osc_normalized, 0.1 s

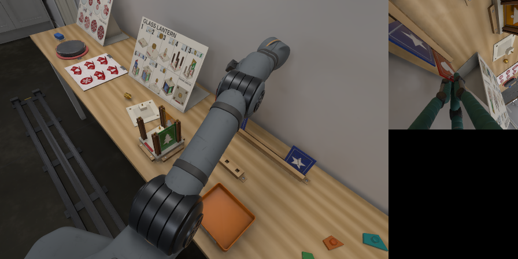R 779 -102 920, 30 44 -85, -82 57 0, 7. Base. Camera 81 -139 1490, 64 14 -76, 24 -97 2

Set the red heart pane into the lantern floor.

[-0.043, 0.036, 0.093, 0.000, -0.001, -0.048, 1.00, 0.000, 0.000, 0.000]
